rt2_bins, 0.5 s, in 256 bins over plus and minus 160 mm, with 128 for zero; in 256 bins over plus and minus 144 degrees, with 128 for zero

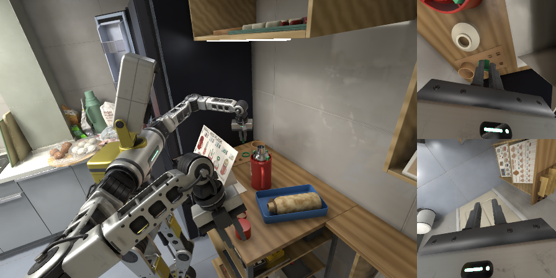R 426 -331 1183, 34 -6 -94, 89 35 30, 25. L 459 426 1052, 2 21 -98, -100 10 0, 12. Base. Camera 455 -671 1630, -16 88 -46, 99 12 -12

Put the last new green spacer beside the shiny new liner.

0 128 128 128 128 128 128 198 154 43 151 128 128 109 255 128 128 128
